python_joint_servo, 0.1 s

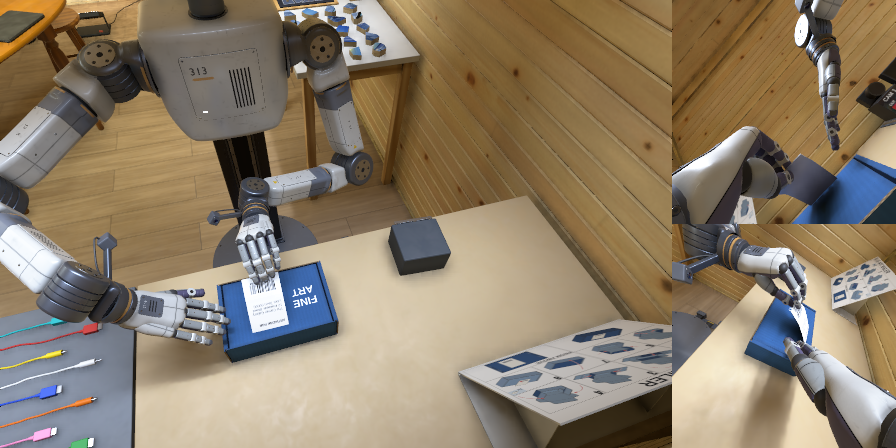R joints 69 48 -69 90 97 -77 -42, 538 -203 919, -11 -15 -98, 15 97 -17, 30, tips 55 104 74, 27 143 97, 4 153 102, -18 145 97, -40 123 85. L joints 16 15 -64 116 -69 -64 62, 503 -18 948, 88 6 -47, -47 20 -86, 0, tips 15 -43 124, 21 -55 125, 3 -52 125, -12 -48 121, -27 -50 109. Torso joints 687. Base. Camera 919 12 1646, -58 18 -80, 28 96 2
right.servo_j([1.199, 0.833, -1.207, 1.573, 1.697, -1.346, -0.726])
right.gripper.move(0.030)
right.move_thumb(0.055, 0.104, 0.074)
right.move_index(0.027, 0.143, 0.097)
right.move_middle(0.004, 0.153, 0.102)
right.move_ring(-0.018, 0.145, 0.097)
right.move_little(-0.040, 0.123, 0.085)
left.servo_j([0.276, 0.258, -1.110, 2.019, -1.201, -1.121, 1.075])
left.gripper.move(0.000)
left.move_thumb(0.015, -0.043, 0.124)
left.move_index(0.021, -0.055, 0.125)
left.move_middle(0.003, -0.052, 0.125)
left.move_ring(-0.012, -0.048, 0.121)
left.move_little(-0.027, -0.050, 0.109)
torso.move(0.687)
base.move(0.000, 0.000, 0.000)

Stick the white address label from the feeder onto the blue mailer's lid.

right.move_thumb(0.055, 0.104, 0.075)
right.move_index(0.027, 0.143, 0.098)
right.move_middle(0.005, 0.153, 0.102)
right.move_little(-0.040, 0.122, 0.086)
left.servo_j([0.255, 0.273, -1.139, 1.999, -1.248, -1.133, 1.131])
left.move_thumb(0.014, -0.056, 0.119)
left.move_index(0.021, -0.046, 0.121)
left.move_middle(0.004, -0.046, 0.122)
